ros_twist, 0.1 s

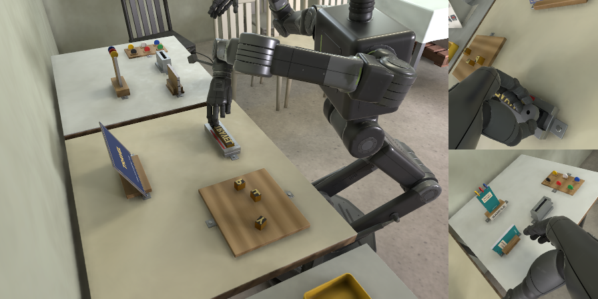R 366 -382 290, 40 64 -66, 68 -69 -25, 96, tips 15 -12 123, 21 106 124, 4 106 125, -13 107 122, -28 104 102. L 441 -33 53, -1 0 -100, -30 -96 0, 19, tips 16 -27 124, 24 -63 126, 6 -59 125, -10 -40 64, -21 -39 57. Base. Camera 542 907 694, -11 -77 -63, -99 14 0

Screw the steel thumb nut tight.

right_twist: {linear: {x: 0.000, y: 0.000, z: 0.000}, angular: {x: 0.00, y: 0.00, z: 0.00}}
right_gripper: {position: 0.096}
right_thumb: {thumb_x: 0.000, thumb_y: 0.000, thumb_z: 0.000}
right_index: {index_x: 0.000, index_y: 0.000, index_z: 0.000}
right_middle: {middle_x: 0.000, middle_y: 0.000, middle_z: 0.000}
right_ring: {ring_x: 0.000, ring_y: 0.000, ring_z: 0.000}
right_little: {little_x: 0.000, little_y: 0.000, little_z: 0.000}
left_twist: {linear: {x: 0.004, y: 0.001, z: 0.003}, angular: {x: -0.04, y: 0.02, z: -1.85}}
left_gripper: {position: 0.004}
left_thumb: {thumb_x: 0.002, thumb_y: -0.021, thumb_z: -0.015}
left_index: {index_x: -0.002, index_y: 0.008, index_z: -0.013}
left_middle: {middle_x: 0.001, middle_y: 0.010, middle_z: -0.012}
left_ring: {ring_x: 0.001, ring_y: 0.000, ring_z: -0.013}
left_little: {little_x: 0.000, little_y: 0.000, little_z: 0.000}
cmd_vel: {linear: {x: 0.000, y: 0.000}, angular: {z: 0.00}}
